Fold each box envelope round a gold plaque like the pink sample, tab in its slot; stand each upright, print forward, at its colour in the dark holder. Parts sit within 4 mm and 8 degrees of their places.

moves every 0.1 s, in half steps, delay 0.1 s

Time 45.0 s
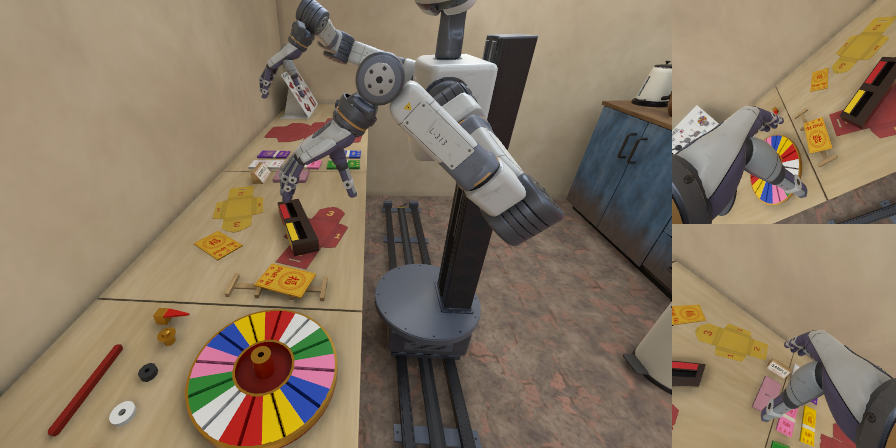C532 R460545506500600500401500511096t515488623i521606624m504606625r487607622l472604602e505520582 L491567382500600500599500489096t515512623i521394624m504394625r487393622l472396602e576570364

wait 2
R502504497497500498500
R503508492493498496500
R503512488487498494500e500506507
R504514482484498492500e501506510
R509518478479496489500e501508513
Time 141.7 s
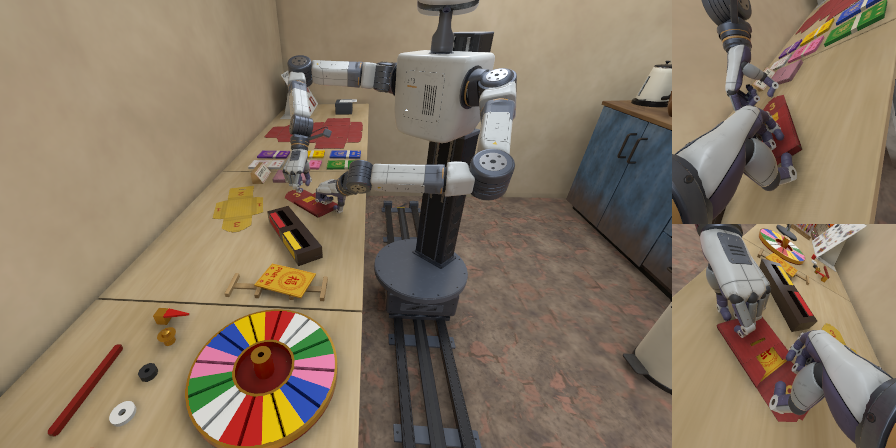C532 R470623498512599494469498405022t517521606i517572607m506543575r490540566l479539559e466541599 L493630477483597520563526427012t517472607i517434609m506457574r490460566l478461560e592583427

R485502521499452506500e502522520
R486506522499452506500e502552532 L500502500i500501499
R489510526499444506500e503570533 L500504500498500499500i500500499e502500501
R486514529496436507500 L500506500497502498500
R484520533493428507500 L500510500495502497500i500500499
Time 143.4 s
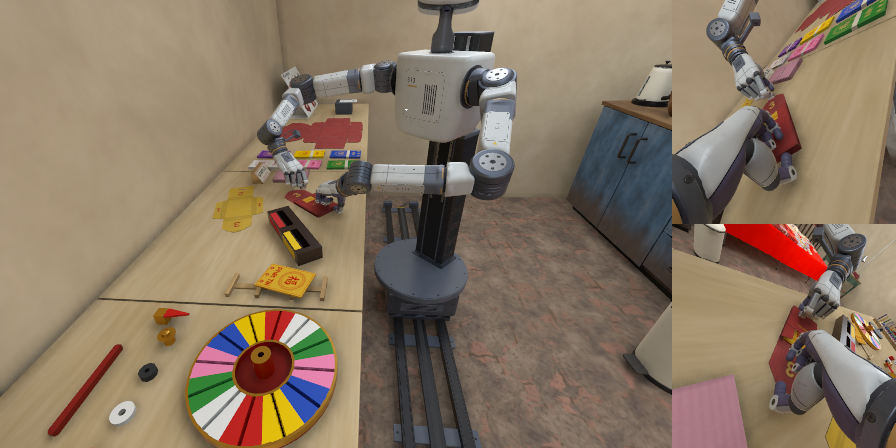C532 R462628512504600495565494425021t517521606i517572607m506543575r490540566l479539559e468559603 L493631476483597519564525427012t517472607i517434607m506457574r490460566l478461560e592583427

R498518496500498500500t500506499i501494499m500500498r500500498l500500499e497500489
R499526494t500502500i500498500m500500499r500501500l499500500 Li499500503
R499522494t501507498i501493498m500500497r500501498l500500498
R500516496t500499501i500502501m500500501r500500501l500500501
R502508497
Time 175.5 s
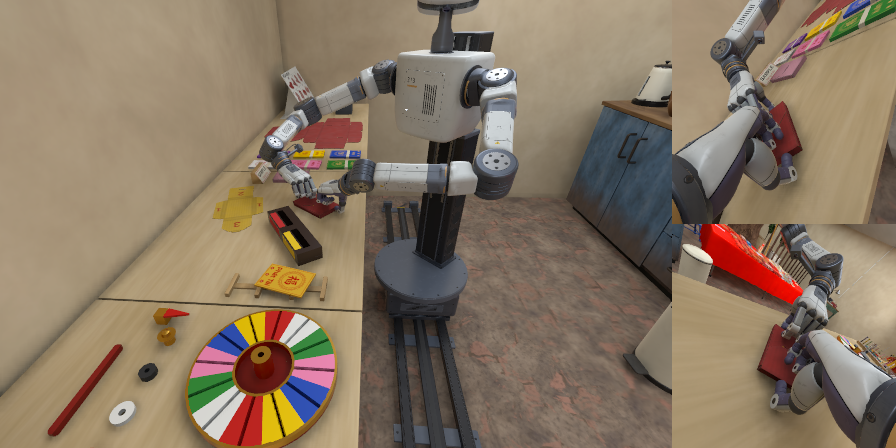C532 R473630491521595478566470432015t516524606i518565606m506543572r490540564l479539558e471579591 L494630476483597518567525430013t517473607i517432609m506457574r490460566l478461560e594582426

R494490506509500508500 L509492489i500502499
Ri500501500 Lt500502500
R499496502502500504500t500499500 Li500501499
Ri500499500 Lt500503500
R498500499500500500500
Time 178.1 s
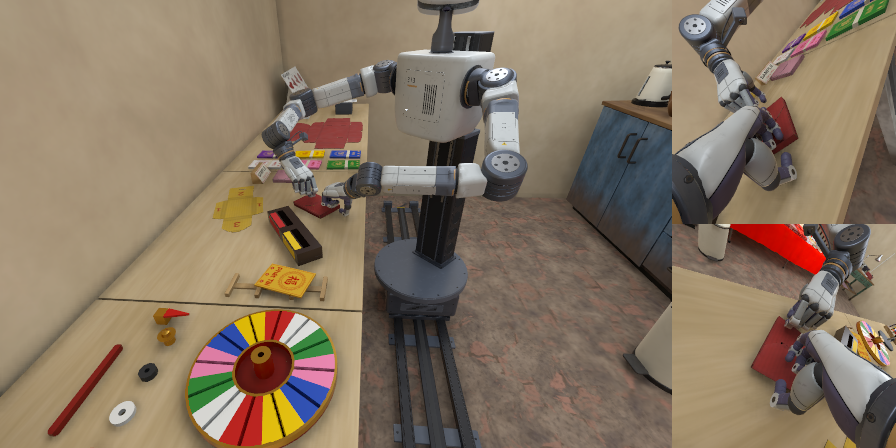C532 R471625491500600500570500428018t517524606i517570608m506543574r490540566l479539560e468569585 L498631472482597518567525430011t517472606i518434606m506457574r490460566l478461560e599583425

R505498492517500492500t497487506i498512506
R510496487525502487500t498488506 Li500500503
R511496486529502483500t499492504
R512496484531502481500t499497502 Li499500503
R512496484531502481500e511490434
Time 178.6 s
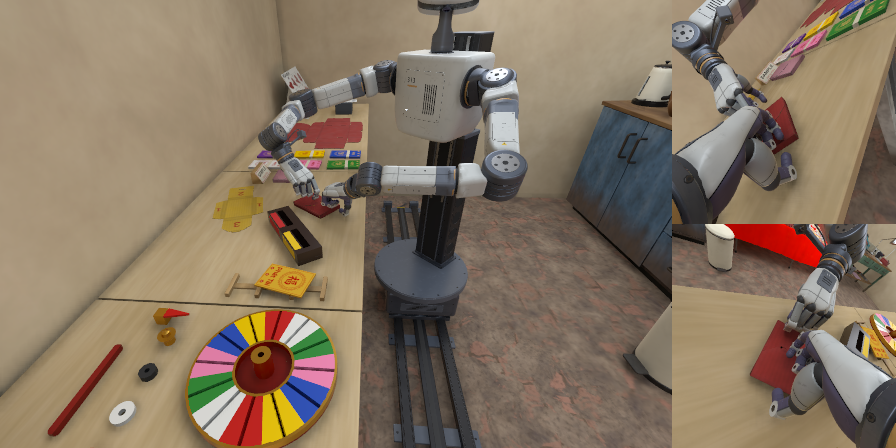C532 R474624489510598518569506428036t515512612i515582614m506543574r490540566l479539560e469568572 L497630472482597518567525430011t517472606i518434607m506457574r490460566l478461560e599583425

R510498487526502485500t500500501e511490445
R505500492518500490500 Li499499503
R502504497510500495500
R501510498
R500510500
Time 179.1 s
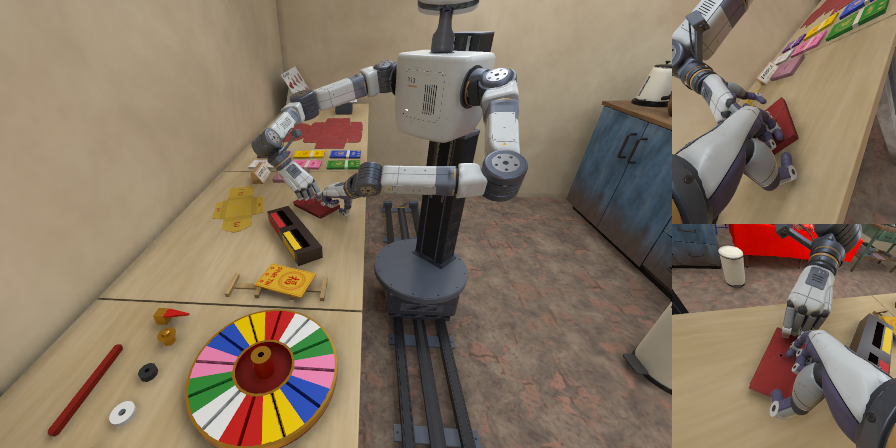C532 R476624488520592533569511429036t515511613i515582614m506543574r490540566l479539560e471566563 L498630472482597518567525430011t517472606i517434607m506457574r490460566l478461560e599583425

R498508499 Li499499503
R498504499
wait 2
Li499498503
hold
R498504499
R497508501
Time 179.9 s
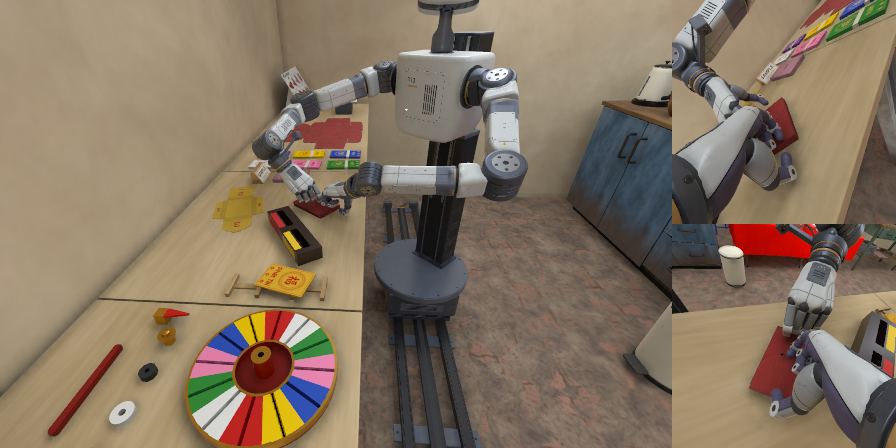C532 R476625488520592533569511429036t515511613i515582614m506543574r490540566l479539560e471567563 L498630472482597518567525430011t517472606i517434608m506457574r490460566l478461560e599583425

R497510501
R497512501 Li499498503
R497514501
R497516501
R497516501
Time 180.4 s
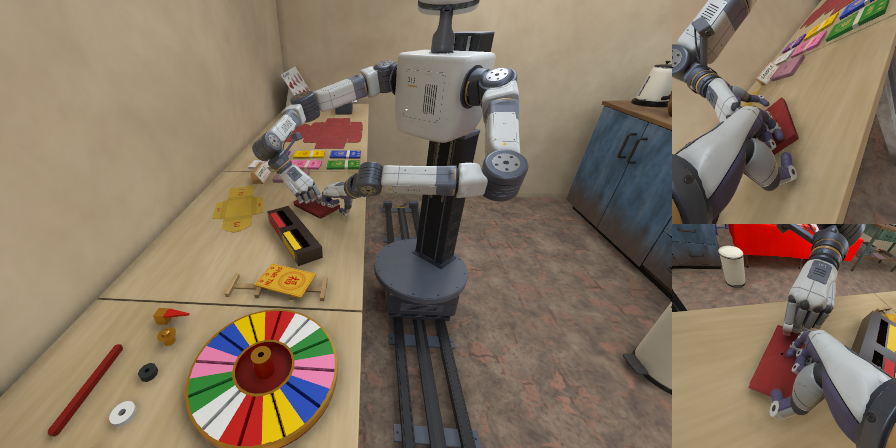C532 R476626488520592532569510429036t515511613i516582613m506543574r490540566l479539560e471568563 L498630472482597518567525430011t517472606i517434608m506457574r490460566l478461560e599583425

hold
R497514501i499502502
R500514500
Ri498503502 Li499498502
hold
R497512501i498505503
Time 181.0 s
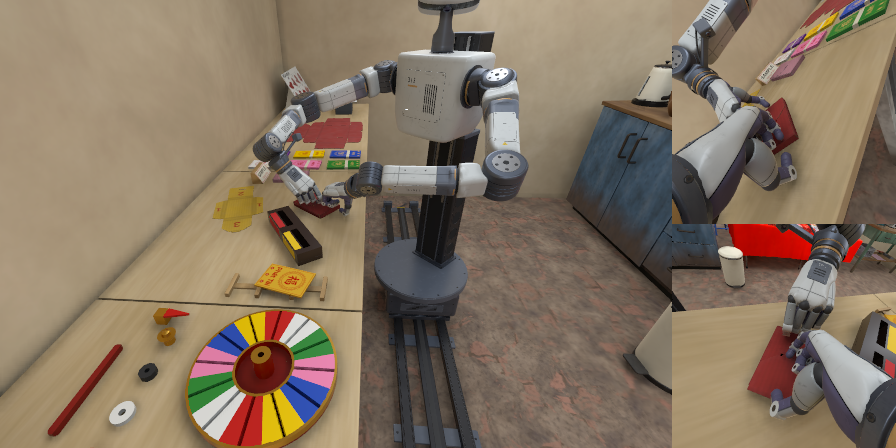C532 R477626487520593532569510429035t515511613i516580612m506543574r490540566l479539560e471568563 L498630472482597518567525430011t517472606i517434608m506457574r490460566l478461560e599583425

Ri498506503
hold
Ri498505502
R498508503i498505502
R498502503
R495500504i499505501
R495500504
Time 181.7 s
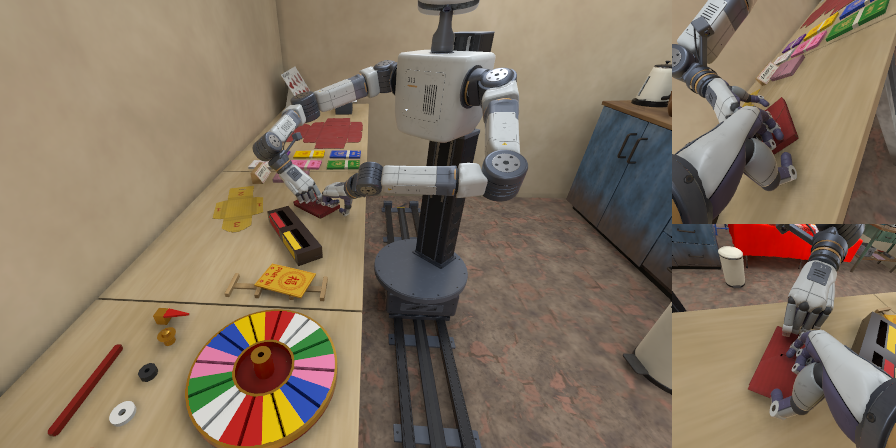C532 R476626488520592533569510429037t515511613i514584615m506543574r490540566l479539560e471568563 L498630472482597518567525430011t517472606i517434607m506457574r490460566l478461560e599583425

R495502504
R495504504
R496508502i501500500
R496512502i500498500
R497516501i500497500
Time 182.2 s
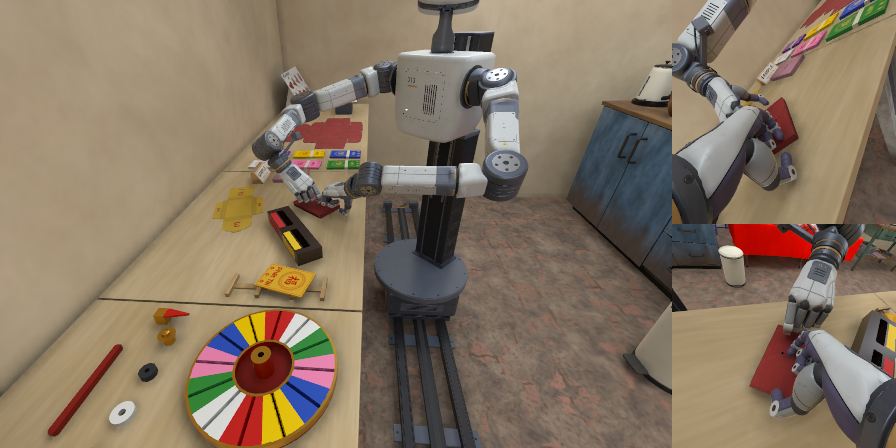C532 R476626488520592533569510429039t515511613i515587614m506543574r490540566l479539560e471568563 L498630472482597518567525430012t517472606i517434608m506457574r490460566l478461560e599583425

R496518502i500496500
R496516502
Ri500496501
Ri500496501
Ri500495501
Li500499502
R495512504i499494501
R495508504
R494504506i499494501 Li499500502
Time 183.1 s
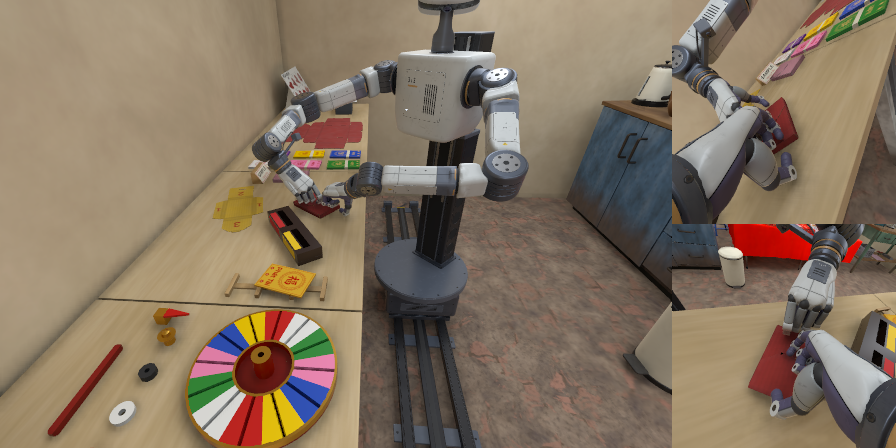C532 R476626488520593532569509429037t515511613i515584613m506543574r490540566l479539560e471568563 L498630472482597518567525431012t517472606i517433608m506457574r490460566l478461560e599583425

hold
Ri500493500
R495508504
R495510504i500492499
Ri501491499
R495512504
hold
Ri501492499
Li500501502
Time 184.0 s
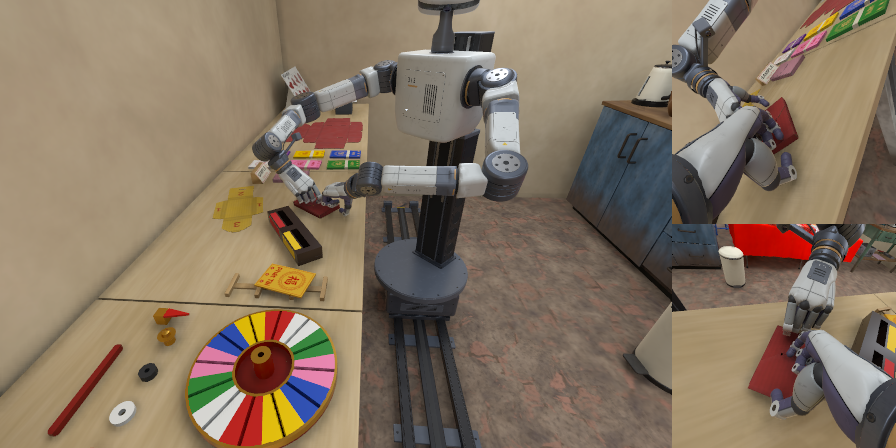C532 R476626488520592532569510429036t515511613i515583613m506543574r490540566l479539560e471568563 L498630472482597518567525430012t517472606i517433608m506457574r490460566l478461560e599583425

Ri500492500
R494508506i500492500
R496504502
R499500497
R501496498
R501490498497500501500i500498500
R499488502480500502500e488496538
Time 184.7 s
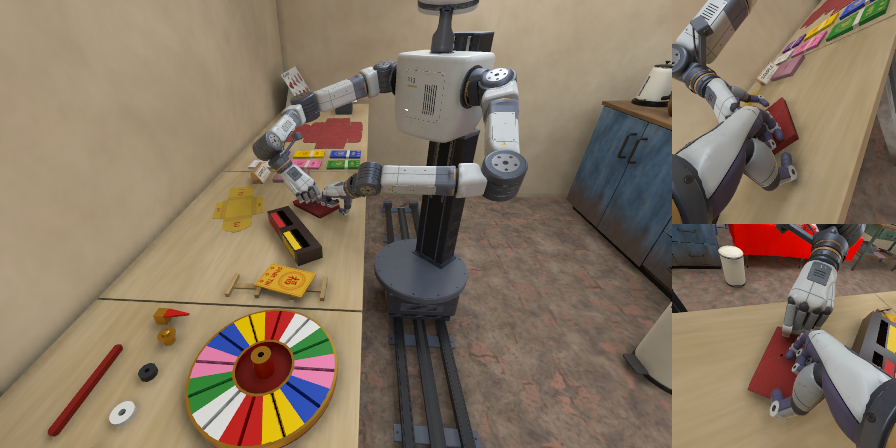C532 R476625488520592533569510429033t515511613i515576613m506543574r490540566l479539560e471568564 L497630472482597518567525430011t517472606i518434608m506457574r490460566l478461560e599583425

R501490503461500502500i500505501e485506569
R500494504451500500500i500506500
R501494503447502498500
R501496503451504495500
R498500503457506494500 Li499500501
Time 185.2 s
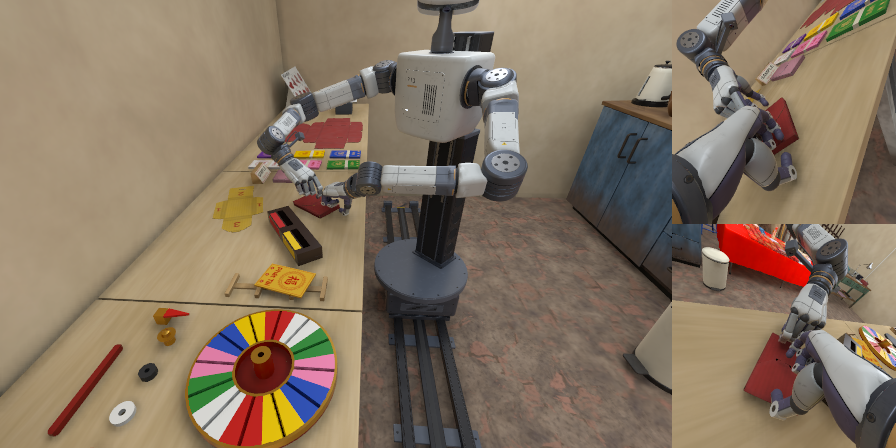C532 R477623487520598494568482429036t515511613i515582613m506543574r490540566l479539560e469573582 L497630472482597518567525430011t517472606i518434608m506457574r490460566l478461560e599583425

R498506503468504494500
R499510502477504495500
R498512499
R498514499
R498512499 Li499500502
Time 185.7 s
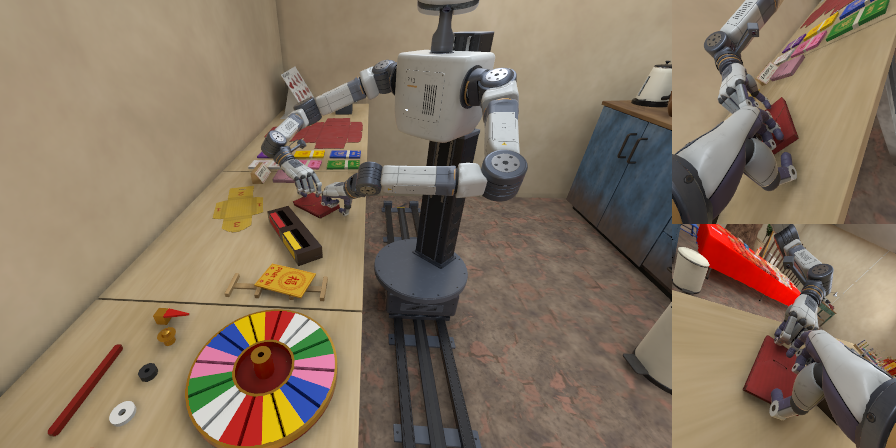C532 R477624487522595477566468432036t515512613i515582613m506543574r490540566l479539560e471578589 L497630472482597518567525430011t517472606i517434607m506457574r490460566l478461560e599583425

R500514500
R497514501
R495514504t500498501
R493514507
R490514508t499495501
R490514508
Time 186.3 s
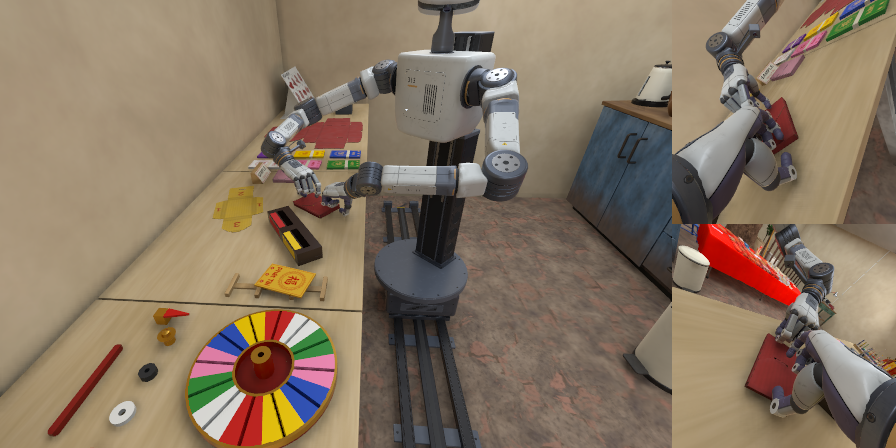C532 R476625488522595476566468432032t515516612i515582613m506543574r490540566l479539560e471579589 L498630472482597518567525431012t517472606i517433608m506457574r490460566l478461560e599583425

R489516510t499492501
R490514508t499492501
R490514508t500490502
R491514506t500490502
Rt500491502
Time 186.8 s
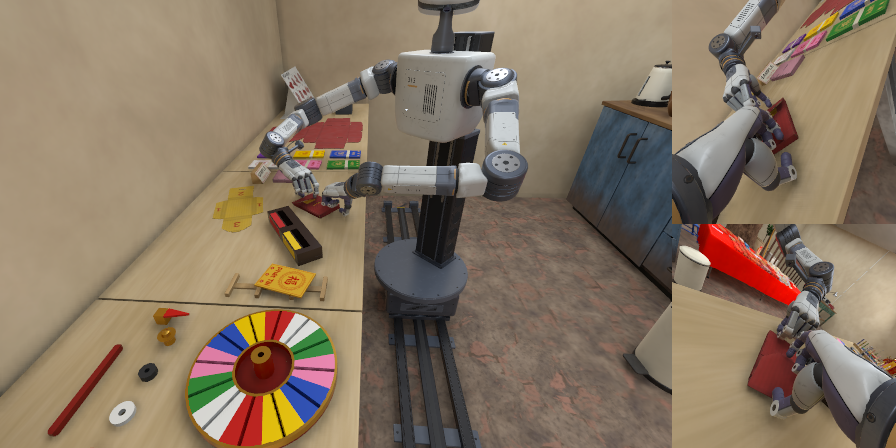C532 R474626490522595476566468432036t515512612i515582613m506543574r490540566l479539560e471579590 L498630472482597518567525430012t517472606i517434608m506457574r490460566l478461560e599583425

hold
hold
hold
Rt501498501i500500501
hold
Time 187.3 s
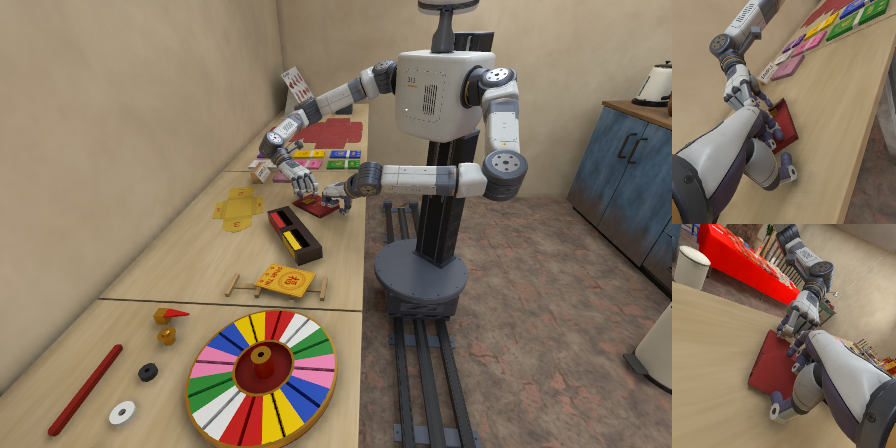C532 R474626490522595476566468432040t514508613i515583613m506543574r490540566l479539560e471579591 L498630472482597518567525430011t517472606i517434608m506457574r490460566l478461560e599583425

R500506500t502495507i500509512
R500498500t500489511i500511513e497492501 Li499501502
R500490500499500497500t501491510i501505511e496490502
R498484499498500496500t496496505i500502502
R498490499t500498501i500500499
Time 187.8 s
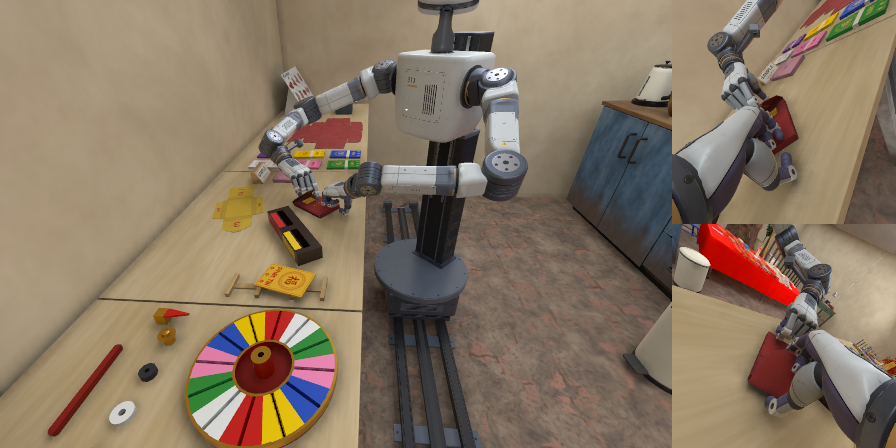C532 R474624490523594476566467432053t515500624i515593627m506543574r490540566l479539560e471578591 L498630472482597518567525430011t517472606i517434608m506457574r490460566l478461560e599583425

R498492499t502499500
R498496499t502498500i500502498
hold
hold
hold
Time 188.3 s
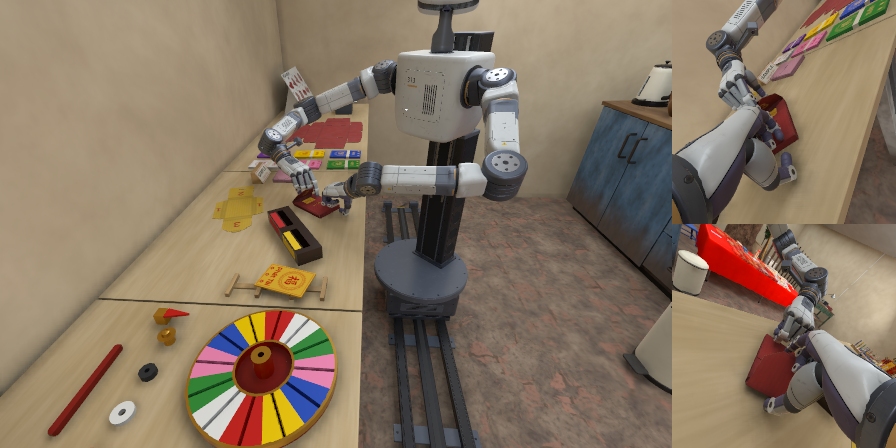C532 R474622490524594476565466432055t515498624i515595625m506543574r490540566l479539560e471577591 L497630472482597518567525430011t517472606i517434608m506457574r490460566l478461560e599583425

R497500501491498492500 Li499500501
R494498501483496482500
R493500503479496477500
R492502502479498480500
R494502501483500482500
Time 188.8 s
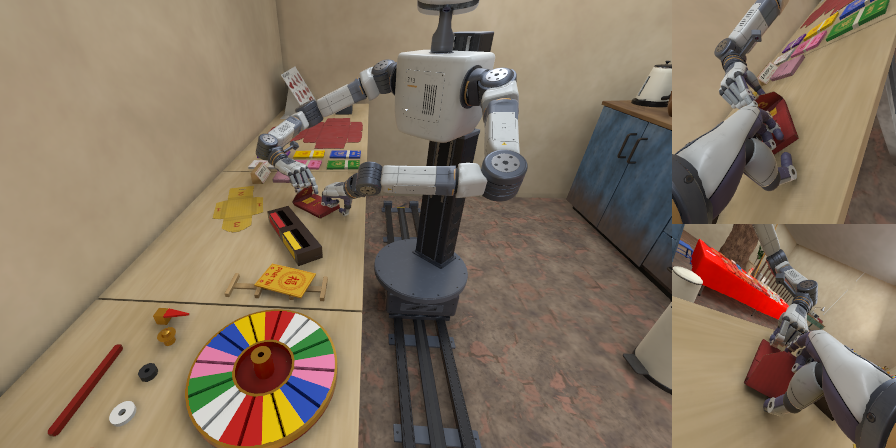C532 R473622490534587466562452438056t515498624i515595625m506543574r490540566l479539560e472581591 L497630472482597518567525430011t517472606i517434607m506457574r490460566l478461560e599583425

R496504502485500486500 Li499500502
R498506499490500489500
R498508499496500495500t499500500
hold
hold
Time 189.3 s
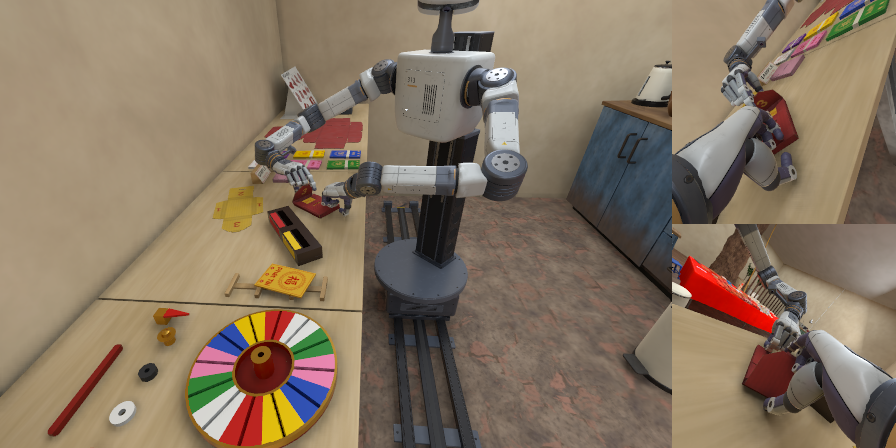C532 R473621490541581458557441443055t516499624i515595625m506543574r490540566l479539560e474586591 L498630472482597518567525430011t517472606i517434607m506457574r490460566l478461560e599583425

R501500498511500509500t499505499i500495499 Li499500502
R500492500524500522500t500506497e481458504
R497482501532500532500i500494497e475438503
R495480504536500537500t500505500i500496501r500500499
R491482506534500536500t500510501i500489501m500500498r500500498l500500498
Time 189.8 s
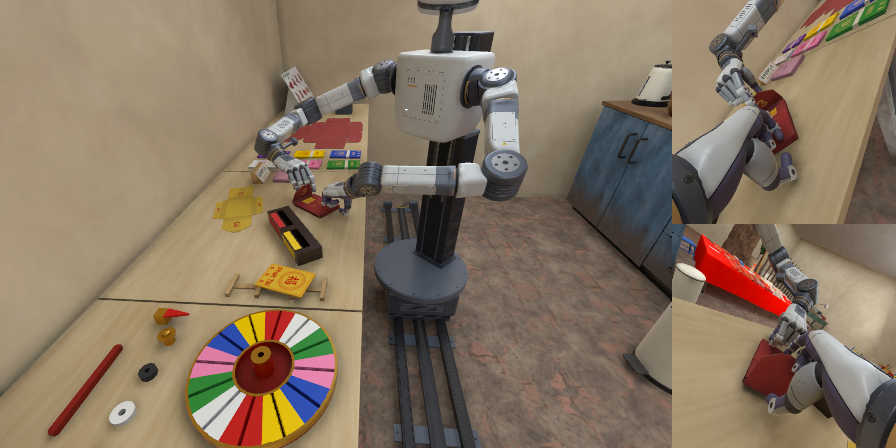C532 R472619491527592473565462435045t516506622i515588623m506543574r490540566l479539560e471579592 L498630472482597518567525430011t517472606i517434607m506457574r490460566l478461560e599583425

R487484509532500532500t500501500i500499500m500500501r499500500l501500500 Li499499502
R481486516525500525500t500505501i500493498m500500499r500500499l500500499
R474486524517500518500t501510500i501489497m500500497r500500497l500500498
R465490533511500509500t501515500i501485498m500500497r500500497l500500497
R463496536t501511500i501490499m500500497r500500497
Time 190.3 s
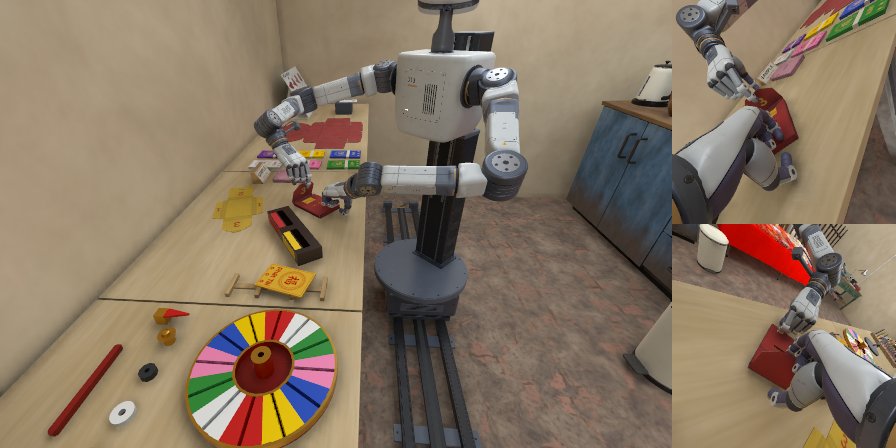C532 R466615497505600495571493430024t516519623i516573622m506544571r490540563l479539557e468566591 L498630472482597518567525430011t517472606i517434608m506457574r490460566l478461560e599583425

R462502535500500500500t500504500i500498500m500500497r500500497l501501498e500492523
R465508533m500500497l501501498
R468514529498500499500t500499500i500502500m500500497r500500497l501501498 Li499500503
R472522525499500497500m500500497r500501497l500500498
R484518514m500500497l500500498
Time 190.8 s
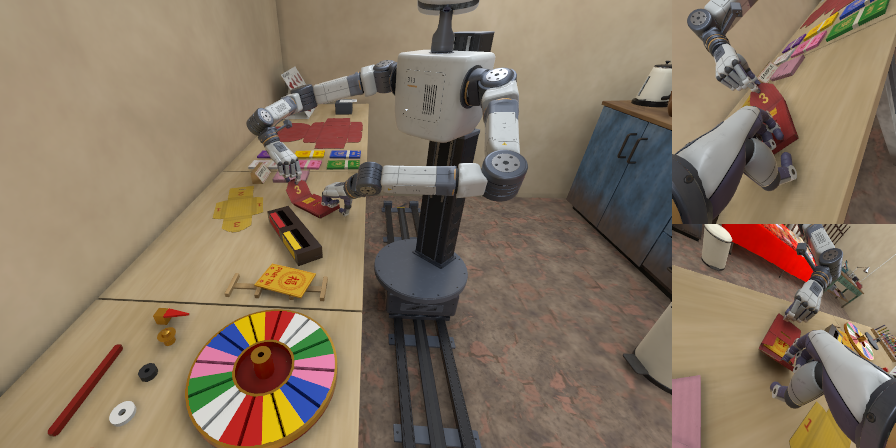C532 R458617505505600494571492430020t516523623i516572622m506544567r490540560l479540554e468566596 L498630472482597518567525430011t517472606i517434608m506457574r490460566l478461560e599583425

R492508505498500499500m500500497r500501498l500500498
R498502499m500501497r500501498l500501498
Li499499502
Rr499501499l500501499
R498508499r499501499
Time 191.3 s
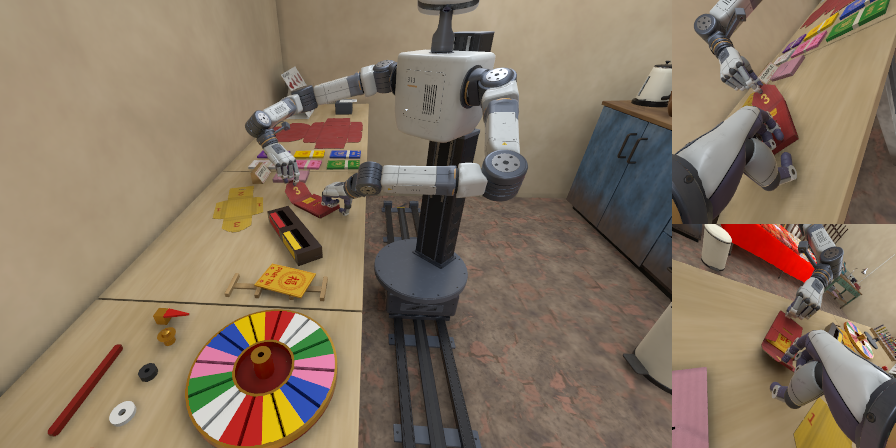C532 R457618506506600494570491430021t516522623i516572622m506545563r490541557l478541551e468567597 L498630472482597518567525430011t517472606i517434608m506457574r490460566l478461560e599583425

R496522500r499502499
R494532501499500497500
R497536501t500499500
R501534498503500502500
R502532497508498510500t500498500i500501500
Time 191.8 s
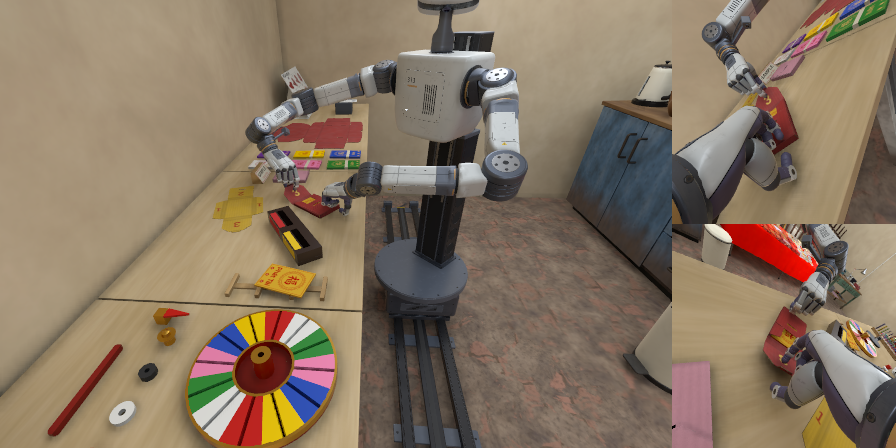C532 R457625506506600494570491430021t516522623i516572622m506545563r490543556l478541551e469570596 L498630472482597518567525430011t517472606i517434608m506457574r490460566l478461560e599583425

R501524494512500515500t500495500i500504500r500500501
R504516493515500517500t500497500i500503500m500500501l500500501
R505510492515500514500t500499500i500501500e495484485
R505510492511500509500t500502500i500499500e495486485
R506510494507500507500t500502500m500500499r500500499l501500499
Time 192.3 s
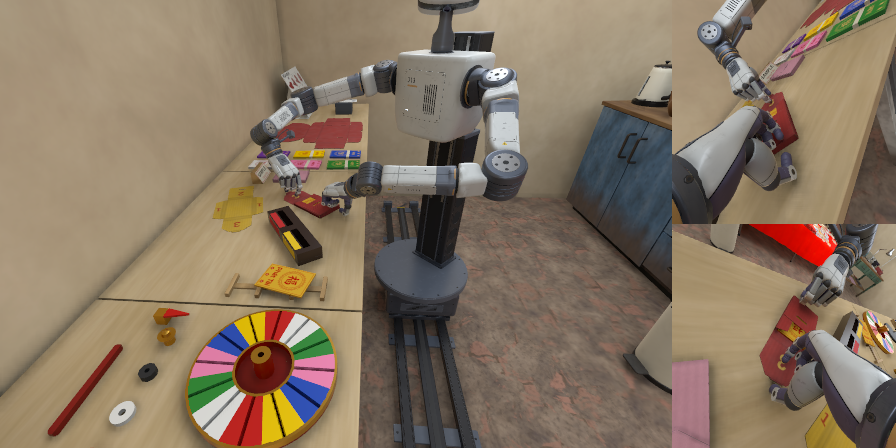C532 R457628505496600504571506430024t516519623i516572621m506545564r490543557l478542552e468568593 L498630472482597518567525430011t517472606i517434608m506457574r490460566l478461560e599583425

R506510494t500501500i500503501
R506510494505500503500t500499500
R507508493507500504500t499495500i499509502
R507508493t499492500i498513502m500500501r500500501l500500501
R510508492i499514502m500500503r500499502l500499502
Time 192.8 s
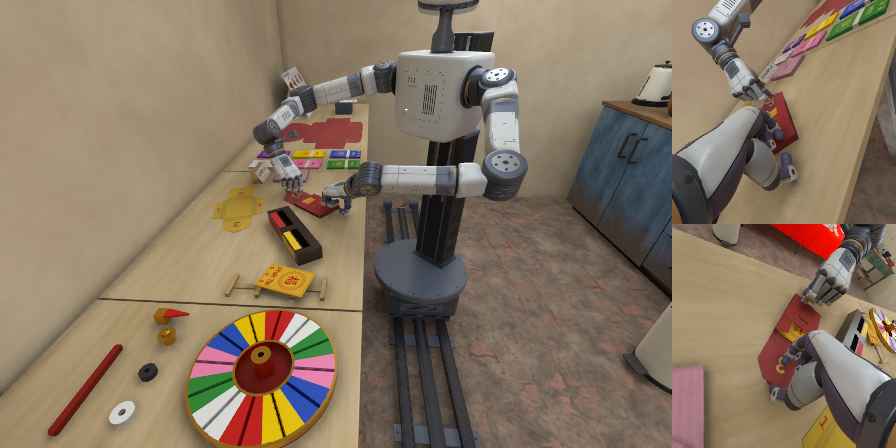C532 R459628504491599508570512430025t516517623i517568620m506545563r490543556l478541551e468566591 L498630472482597518567525430011t517472606i517434608m506457574r490460566l478461560e599583425

R507508493496500495500t500497500i499512502 L501514498
R506510494490500489500t500501500i499509502 L502514497
R501512498488500485500t500503500i499506502m500500499l501501500
R500512500490500486500t500499500i499509501m500500499 L502514497
R501512498492500490500m500500501l501500500 L502514497
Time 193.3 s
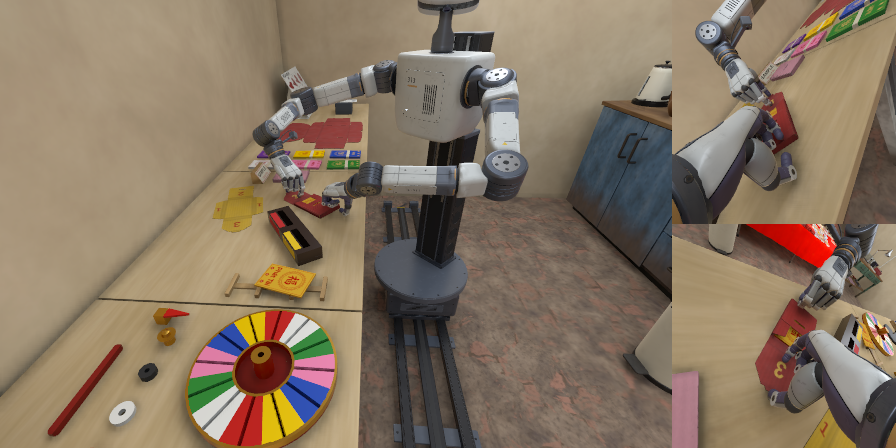C532 R460628503499600501571501429032t515512623i516574622m506545565r490542558l479541552e468569592 L498630472482597518567525430012t517472606i517433608m506457574r490460566l478461560e599583425

R501510498t501501500i500506501r500500501l500499501
R500506500503500502500t500504500i500500501m500500501 L502514497i500500501
R500498500513500513500t500506500i500497500r500501500
R495492504513500513500t500506500i500496500m500500499l500501499 Li500501501
R486492510502500501500t501505500i501494500r500500499
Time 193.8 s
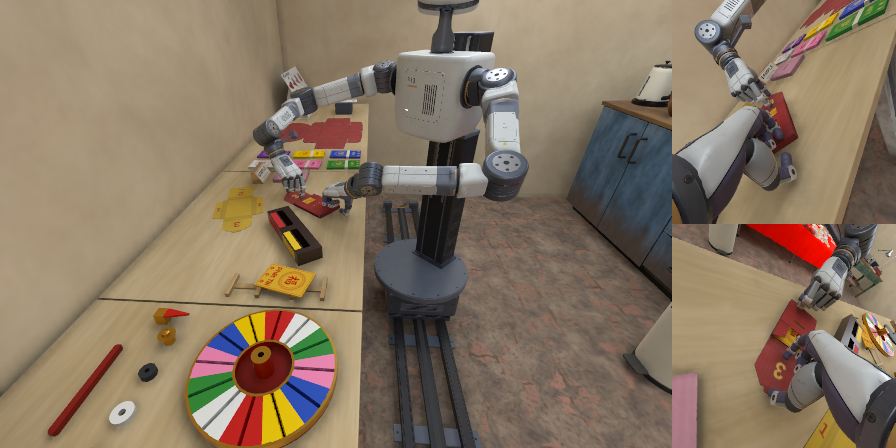C532 R460627503494600505571508430031t515515623i515579622m506545566r490542558l478540553e468567591 L498630472482597518567525430012t517472606i517432608m506457574r490460566l478461560e599583425

R481494516487500487500t501504500i501495500m500500498r500500498 Li500502501
R479500518481500481500t501503500l501500499
R485504512485500483500i500498499m500500498r500501498
R492504505t500502499l500501499 Li500502502
hold
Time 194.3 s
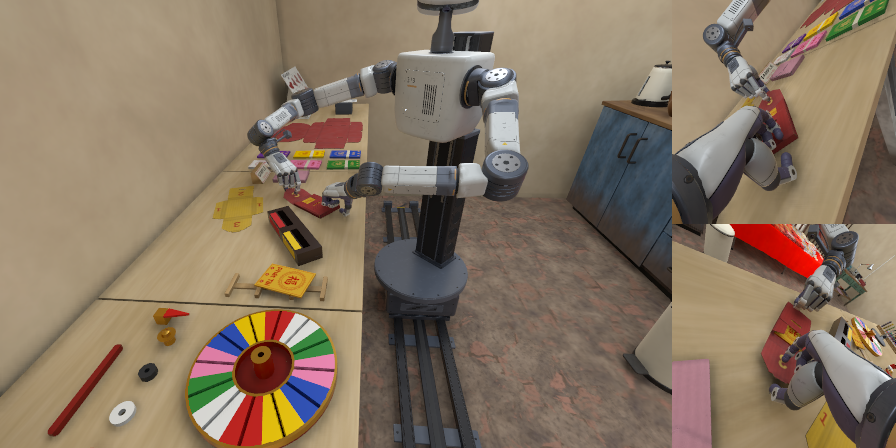C532 R457626506505600495571493430024t516520623i516573622m506545563r490543556l478541551e469570595 L498630472482597518567525430012t517472606i517433607m506457574r490460566l478461560e599583425

Rt500501500
R498502499500500500500t500499500 Li500502501
Ri500501500
hold
Rt500499500
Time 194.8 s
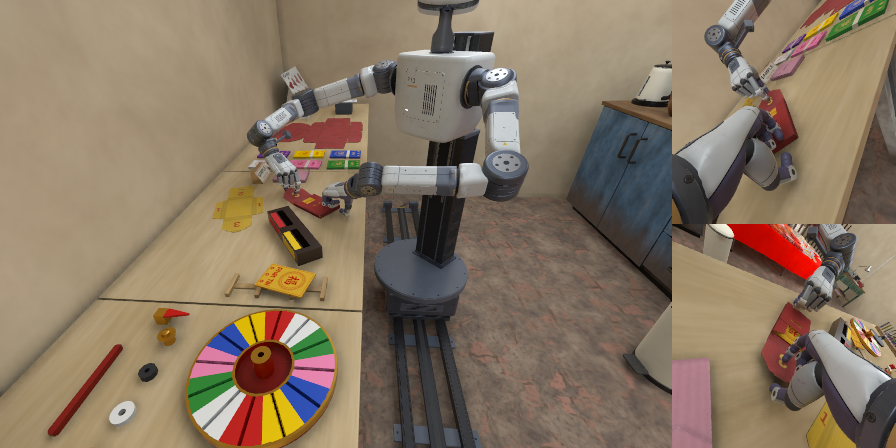C532 R457626506505600495571493430024t516520622i516574621m506545563r490543556l478542551e469570595 L498630472482597518567525430011t517472606i518434607m506457574r490460566l478461560e599583425

hold
Li499501502
Rt500499500i500501500
hold
hold
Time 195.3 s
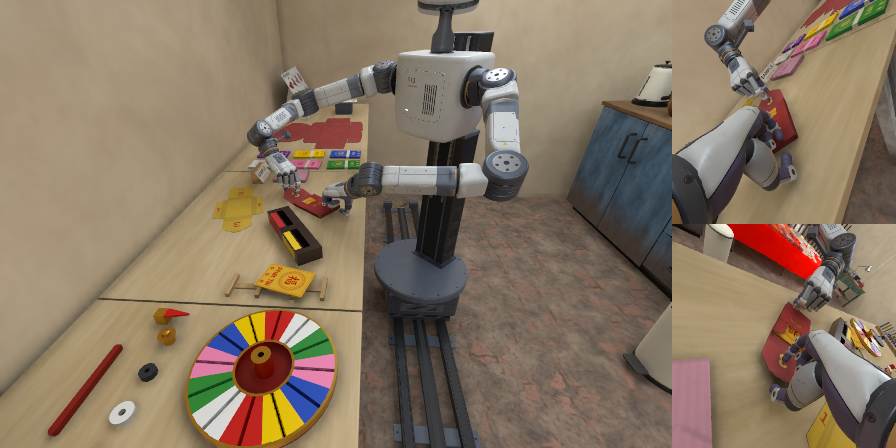C532 R457626506505600495571493430026t516519623i516575621m506545563r490543556l478542551e469570595 L498630472482597518567525430011t517472606i518435607m506457574r490460566l478461560e599583425

Li499500503
Rt499488499i499511500m500499511r500497510l501497509
Rt499491502i499507500m500499510r500497509l501497508
Rt500498502i500500499m500500505r500499505l501498504 Li499499503
Rt500506501i500493499m500500497r500500497l501501498
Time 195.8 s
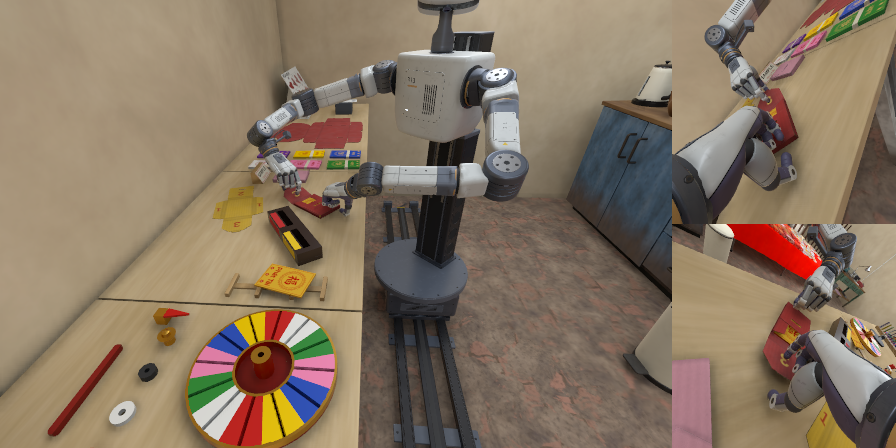C532 R457626506505600495571493430038t515510623i515583622m506543572r490540564l479539558e469570595 L498630472482597518567525430011t517472606i517435608m506457574r490460566l478461560e599583425

Rm500500497r500500497l501501497
R500506500499500497500t500503500i500498500m500500497r500500497l501501498 Li499498502
R500512500t500489499i500511501m500500505r500500502l500500503
R501516498502500501500t499490497
R502516497506500506500t499489496l499500503e499496497
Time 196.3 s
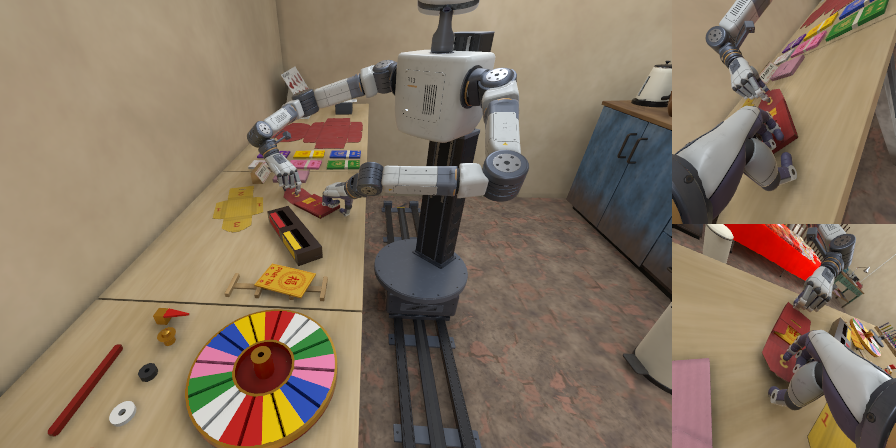C532 R457627506505600494571492430035t516514623i515584622m506543572r490540563l479540557e469571595 L498630471482597518567525430011t517472606i517434608m506457574r490460566l478461560e599583425

R502516497507500507500t501489497r500500502l500500502e497492493
R503512495t498490498m500500501r500500502l500499501 Li499498502
R504510493503500502500r500500502
R506508494t499495499i500501500r500500502 Li499498503
R506508494t497499500i499502500
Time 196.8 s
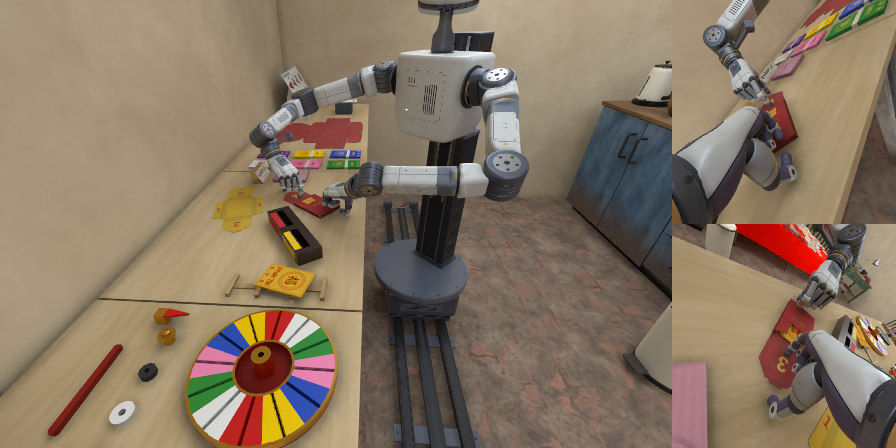C532 R458628505502600498571498429047t514503619i515586621m506543574r490540565l479539559e469570594 L498630472482597518567525430011t517472606i517434607m506457574r490460566l478461560e599583425

R507508493502500501500t501503501
Ri499505500
Rt502503501
Rt501502501i500506500
Rt500502501
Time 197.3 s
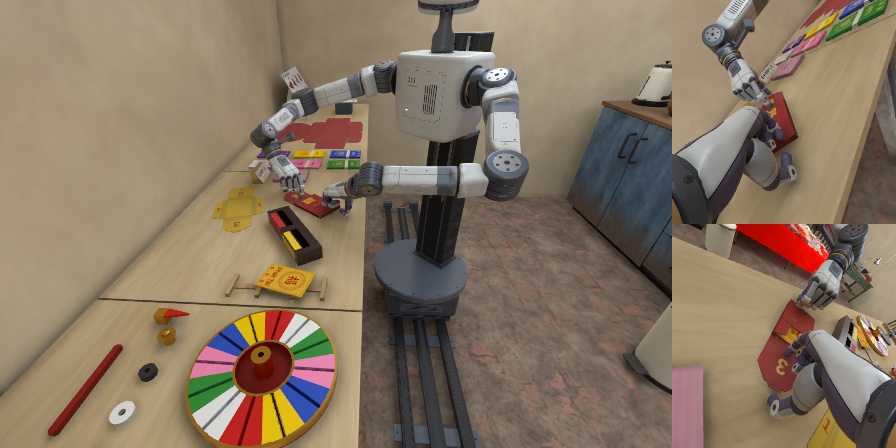C532 R459628504501600499571498429046t514505620i514588621m506543574r490540566l479539559e468570593 L498630472482597518567525430011t517472606i517434608m506457574r490460566l478461560e599583425

Li499497503
Rt500502500
Rt500503500i500499500
Rt500503499
Ri500498500
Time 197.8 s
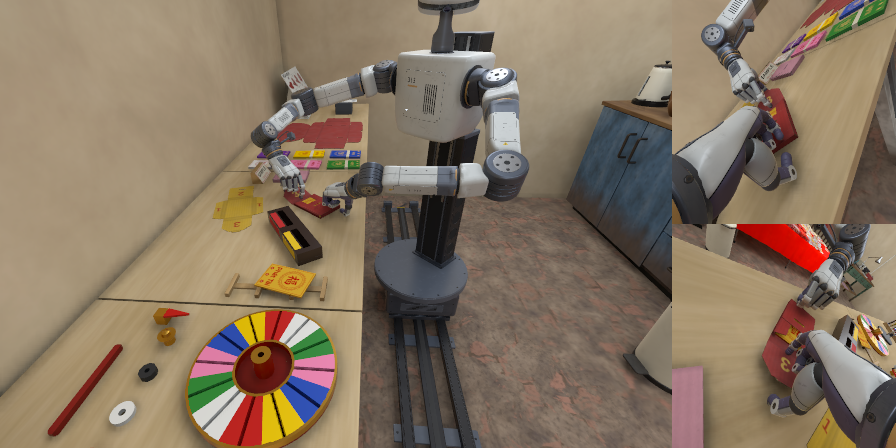C532 R459628504500600499571499429046t514506621i515591621m506543574r490540566l479539559e468569593 L498630471482597518567525430011t517472606i517434608m506457574r490460566l478461560e599583425

R501504498
R501492498498500496500i501497500
R503476495496500495500
R506458490496500495500t500499500
R510450487498500496500t501498500
R511452486498500496500
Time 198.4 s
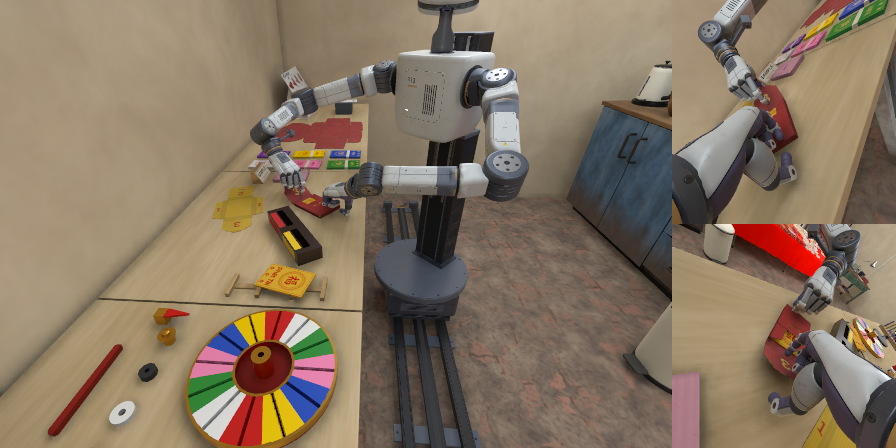C532 R461622503503600497571495429043t514507620i515588621m506543574r490540566l479539559e468568594 L498630472482597518567525430011t517472606i517434608m506457574r490460566l478461560e599583425

R510464487497500498500
R507482493
hold
hold
hold
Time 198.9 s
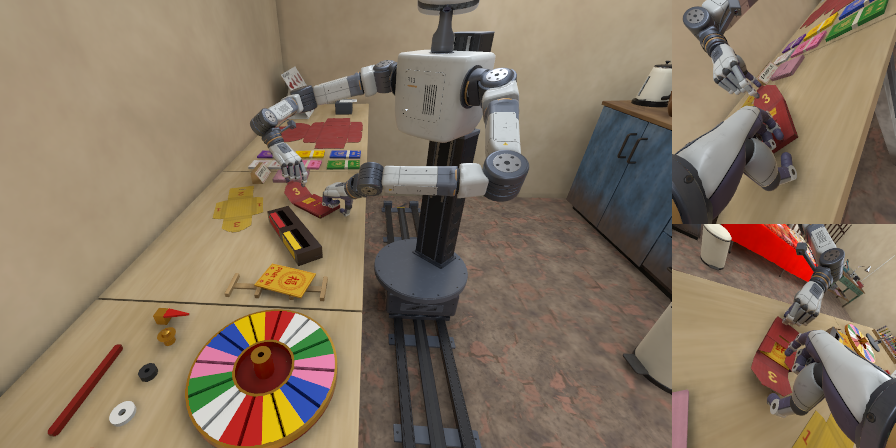C532 R463616501504600495571494429045t515506620i515588621m506543574r490540566l479539559e468567594 L498630472482597518567525430012t517472606i517434608m506457574r490460566l478461560e599583425

R495504504499500497500t501505496i500492490
R493508507t502513487i501488487
R491510511498500496500t501512487i501489488e501498510
R490512513t501509490i501491494
R489512514497500498500t501507496i500498498
R490512513497500498500t500504499i500496500
